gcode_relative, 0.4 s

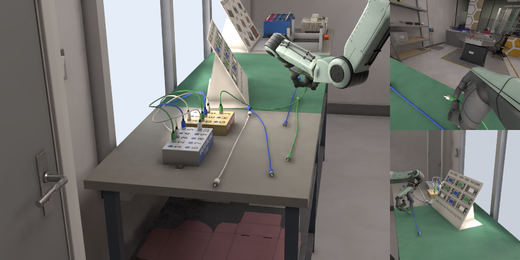R 362 -512 42, 7 -45 -89, -99 -14 0, 0, tips 22 41 128, 25 67 131, 8 54 76, -13 52 68. Base. Camera 274 1637 673, 23 -91 -35, -97 -23 -4

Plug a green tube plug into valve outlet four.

G91 G1 X49.2 Y72.4 Z41.9 A2.9 B0.3 C23.9 S0.4
M100 (thumb) 1.4 7.1 -3.7
M100 (index) 1.5 -6.6 -4.7
